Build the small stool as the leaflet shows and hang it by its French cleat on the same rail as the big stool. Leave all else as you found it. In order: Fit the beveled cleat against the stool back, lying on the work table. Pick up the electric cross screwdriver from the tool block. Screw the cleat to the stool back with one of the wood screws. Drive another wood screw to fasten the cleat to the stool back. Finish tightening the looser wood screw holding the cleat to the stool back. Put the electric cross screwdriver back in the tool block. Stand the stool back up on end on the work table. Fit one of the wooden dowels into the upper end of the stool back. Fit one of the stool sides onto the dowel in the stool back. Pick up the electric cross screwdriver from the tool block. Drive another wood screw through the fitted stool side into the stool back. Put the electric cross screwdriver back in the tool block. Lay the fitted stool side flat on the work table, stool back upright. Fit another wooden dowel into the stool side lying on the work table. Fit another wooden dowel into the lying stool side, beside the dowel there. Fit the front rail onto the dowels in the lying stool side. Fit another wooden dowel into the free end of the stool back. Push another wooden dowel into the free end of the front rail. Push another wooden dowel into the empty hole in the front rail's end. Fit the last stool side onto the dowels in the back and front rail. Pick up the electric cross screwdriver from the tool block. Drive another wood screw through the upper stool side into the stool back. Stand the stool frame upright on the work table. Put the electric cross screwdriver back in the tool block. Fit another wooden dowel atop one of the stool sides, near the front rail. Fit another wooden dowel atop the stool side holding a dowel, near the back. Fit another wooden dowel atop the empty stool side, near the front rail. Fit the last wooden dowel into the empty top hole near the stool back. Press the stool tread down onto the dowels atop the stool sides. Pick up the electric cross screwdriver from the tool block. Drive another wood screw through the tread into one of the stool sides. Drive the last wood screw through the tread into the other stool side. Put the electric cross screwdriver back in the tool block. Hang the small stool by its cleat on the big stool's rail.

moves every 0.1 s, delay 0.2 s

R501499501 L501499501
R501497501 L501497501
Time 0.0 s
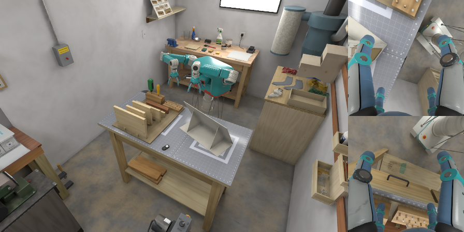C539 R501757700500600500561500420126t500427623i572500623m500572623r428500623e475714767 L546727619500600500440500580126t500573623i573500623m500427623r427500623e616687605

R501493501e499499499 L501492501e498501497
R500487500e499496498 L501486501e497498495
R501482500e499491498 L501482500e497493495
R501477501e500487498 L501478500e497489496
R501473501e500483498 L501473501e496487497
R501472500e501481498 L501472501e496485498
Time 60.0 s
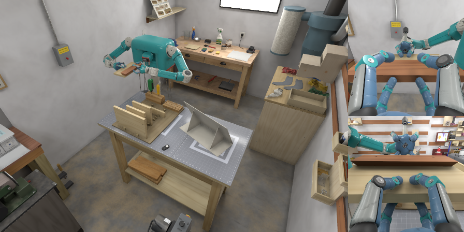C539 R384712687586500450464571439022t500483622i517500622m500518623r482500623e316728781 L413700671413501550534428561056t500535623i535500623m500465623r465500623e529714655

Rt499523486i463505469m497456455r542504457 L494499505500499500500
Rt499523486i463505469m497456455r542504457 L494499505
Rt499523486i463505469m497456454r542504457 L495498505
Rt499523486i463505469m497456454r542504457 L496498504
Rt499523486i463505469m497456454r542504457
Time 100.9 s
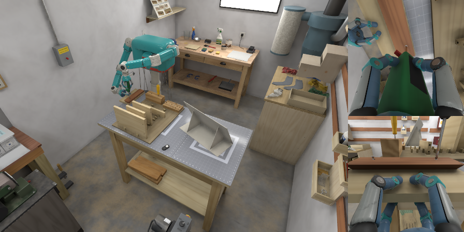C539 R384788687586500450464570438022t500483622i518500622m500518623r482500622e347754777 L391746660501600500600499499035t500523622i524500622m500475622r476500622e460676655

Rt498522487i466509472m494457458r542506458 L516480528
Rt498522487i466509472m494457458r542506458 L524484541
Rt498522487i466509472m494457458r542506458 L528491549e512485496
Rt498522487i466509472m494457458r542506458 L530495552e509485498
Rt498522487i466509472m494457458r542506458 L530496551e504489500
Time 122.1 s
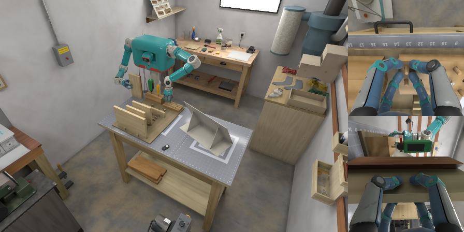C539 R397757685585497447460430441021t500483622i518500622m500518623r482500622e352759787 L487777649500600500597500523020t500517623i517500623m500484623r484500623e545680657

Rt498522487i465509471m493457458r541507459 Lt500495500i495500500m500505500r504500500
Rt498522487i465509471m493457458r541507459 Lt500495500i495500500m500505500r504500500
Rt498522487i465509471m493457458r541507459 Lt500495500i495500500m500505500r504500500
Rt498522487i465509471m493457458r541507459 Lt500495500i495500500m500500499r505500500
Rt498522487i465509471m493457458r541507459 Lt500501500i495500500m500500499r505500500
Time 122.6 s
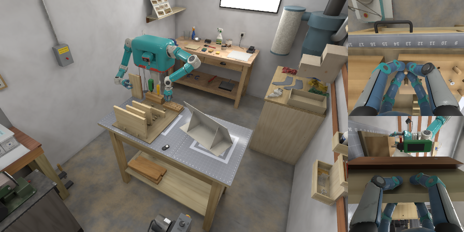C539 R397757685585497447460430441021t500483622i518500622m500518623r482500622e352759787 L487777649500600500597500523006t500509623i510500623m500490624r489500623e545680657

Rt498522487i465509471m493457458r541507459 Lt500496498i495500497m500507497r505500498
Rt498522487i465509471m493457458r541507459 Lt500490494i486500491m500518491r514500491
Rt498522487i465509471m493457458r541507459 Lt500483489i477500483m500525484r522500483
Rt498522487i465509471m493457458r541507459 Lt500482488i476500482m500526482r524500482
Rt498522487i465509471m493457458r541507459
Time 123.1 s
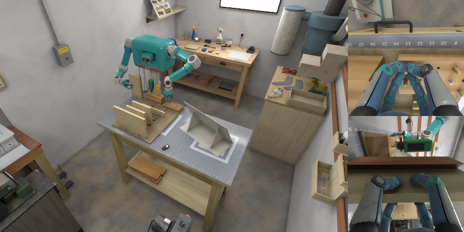C539 R397757685585497447460430441021t500483622i518500622m500518623r482500622e352759787 L487777649500600500597500523003t500508623i508500623m500492623r492500623e545680657

Rt498522487i465509471m493457458r541507459
Rt498522487i465509471m493457458r541507459
Rt498522487i465509471m493457458r541507459
Rt498522487i465509471m493457458r541507459
Rt498522487i465509471m493457458r541507459
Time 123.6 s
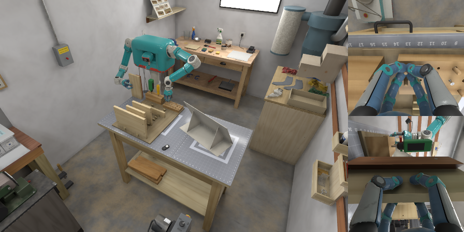C539 R397757685585497447460430441021t500483622i518500622m500518623r482500622e352759787 L487777649500600500597500523002t500507623i507500622m500492623r492500622e545680657

Rt498522487i465509471m493457458r541507459 L500496501
Rt498522487i465509471m493457458r541507459 L500489501
Rt498522487i465509471m493457458r541507459 L500479500
Rt498522487i465509471m493457458r541507459 L498466500
Rt498522487i465509471m493457458r541507459 L493455499
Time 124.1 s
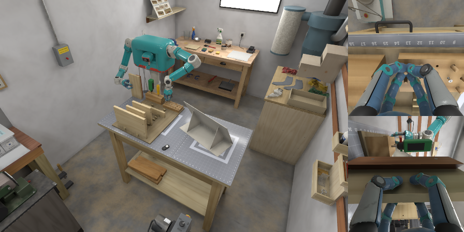C539 R397757685585497447460430441021t500483622i518500622m500518623r482500622e352759787 L487774649500600500597500523002t500507623i507500622m500492623r492500622e546679657

Rt498522487i465509471m493457458r541507460 L486447498t500485490i478500484e500476504
Rt498522487i465509471m493457458r541507460 L480444497
Rt498522487i465509471m493457458r541507460 L477443496t500488492i479499486m500529479r523499483
Rt498522487i465509471m493457458r541507460 L476442495t500487491i480499487m500530478r520499486
Rt498522487i465509471m493457458r541507460 L476442495i478500484r519499487
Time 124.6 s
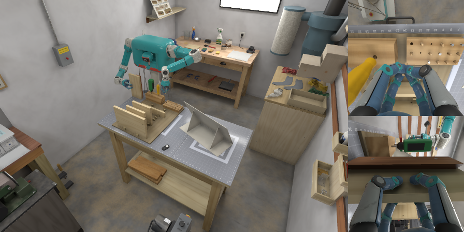C539 R397757685585497447460430441021t500483622i518500622m500518623r482500622e352758787 L480749648500600499597500523002t500504621i506500621m500488625r494500621e547668660

Rt498522487i465509471m493457458r541507460 L475445497r519498487
Rt498522487i465509471m493457458r541507460 L471451502r520498486e477483492
Rt498522487i465509471m493457458r541507460 L467458507r522500484e472483490
Rt498522487i465509471m493457458r541507460 L464468512e467487488
Rt498522487i465509471m493457458r541507460 L459477518e461489487
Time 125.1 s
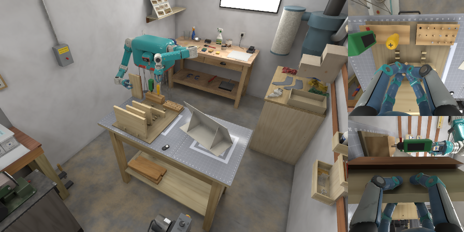C539 R397757685585497447460430441021t500483622i518500622m500518623r482500622e352759787 L466720646500600499597500523002t500504621i506500622m500488625r493500622e539659657

Rt498522487i465509471m493457458r541507460 L454486524
Rt498522487i465509471m493457458r541507460 L450493529
Rt498522487i465509471m493457458r541507460 L449497532501500500500
Rt498522487i465509471m493457458r541507460 L448498534e442494496
Rt498522487i465509471m493457458r541507460 L448499534e441493501
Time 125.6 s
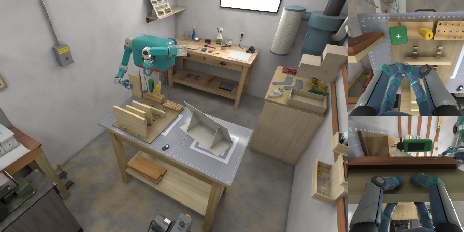C539 R397757685585497447460430441021t500483622i518500622m500518623r482500622e352759787 L441712658501600500597500523002t500504621i506500622m500488625r493500622e516653650

Rt498522487i465509471m493457458r541507460 L451501532
Rt498522487i465509471m493457458r541507460 L458505528
Rt498522487i465509471m493457458r541507460 L469507521
Rt498522487i465509471m493457458r541507460 L484504511
Rt498522487i465509471m493457458r541507460
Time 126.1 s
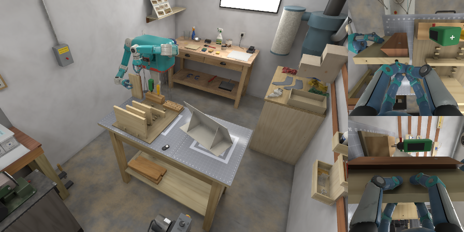C539 R397757685585497447460430441021t500483622i518500622m500518623r482500622e352758787 L416713674501600500597499523002t500504621i506500622m500488625r493500622e485652650

Rt498522487i465509471m493457458r541507460
Rt498522487i465509471m493457458r541507460
Rt498522487i465509471m493457458r541507460
Rt498522487i465509471m493457458r541507460 L500501500
Rt498522487i465509471m493457458r541507460 L499503500
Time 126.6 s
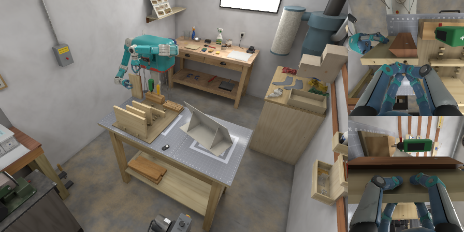C539 R397757685585497447460430441021t500483622i518500622m500518623r482500622e352758787 L413714676500600500597500523002t500504621i506500622m500488625r493500622e481652651

Rt498522487i465509471m493457458r541507460 L499504500
Rt498522487i465509471m493457458r541507460 L499504500
Rt498522487i465509471m493457458r541507460 L499504499
Rt498522487i465509471m493457458r541507460 L499504500
Rt498522487i465509471m493457458r541507460 L500504500
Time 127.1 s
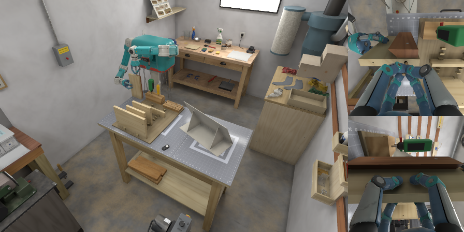C539 R397757685585497447460430441021t500483622i518500622m500518623r482500622e352758787 L412717675500600500597500523002t500504621i506500622m500488625r493500622e480654651

Rt498522487i465509471m493457458r541507460 L501504500
Rt498522487i465509471m493457458r541507460 L501504500
Rt498522487i465509471m493457458r541507460 L501504500
Rt498522487i465509471m493457458r541507460 L501504501
Rt498522487i465509471m493457458r541507460 L501505501
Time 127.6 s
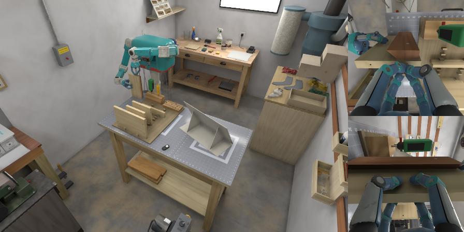C539 R397757685585497447460430441021t500483622i518500622m500518623r482500622e352758787 L412719675500600500597500523002t500504621i506500622m500488625r493500622e480655651

Rt498522487i465509471m493457458r541507460 L501505500
Rt498522487i465509471m493457458r541507460 L501507500
Rt498522487i465509471m493457458r541507460 L501508500
Rt498522487i465509471m493457458r541507460 L501509500
Rt498522487i465509471m493457458r541507460
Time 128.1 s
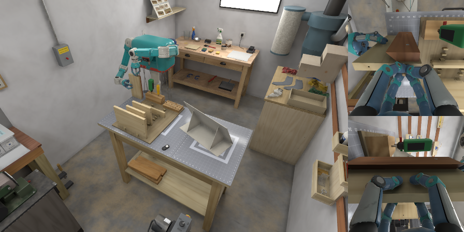C539 R397757685584497446460430441021t500483622i518500622m500518623r482500622e352758787 L412721675500600500597500523002t500504621i506500622m500489625r493500622e480656650

Rt498522487i465509471m493457458r541507460
Rt498522487i465509471m493457458r541507460 Lm500529480
Rt498522487i465509471m493457458r541507460 L500507500500500499500
Rt498519489i469510476m492460463r539508465 L501506500t500491494i484500490m500520488r515500490
Rt498515492i474510481m491463470r535509471 L501504500t500498499i496500498m500505498r504500498
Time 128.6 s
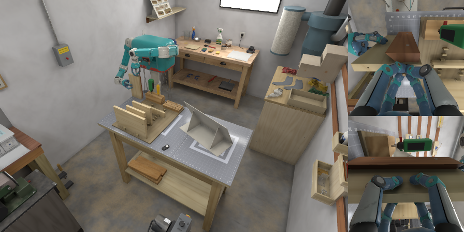C539 R397757685584497446460430441021t500483622i518500622m500518623r482500622e352758787 L412721675499600500597501523002t500504621i506500622m500489624r493500622e480657650

R501499500500500500500t499509496i481505489m495473483r526505484 L501502500t500501500i501500500m500499500r499500500
R500499500t500502499i495502498m498493497r506502497 L500499500t500502500i502500500m500498500r498500500
R500499500t500499500i501500500m500501500r499500500 L500494501t500500499i500500499m500499500r500500499
R500499499501500500500m500501500r499500500 L500485501t500501499i501500499m500499500r500500499e502490503
L502479496t500506500i505500500m500495500r496500500
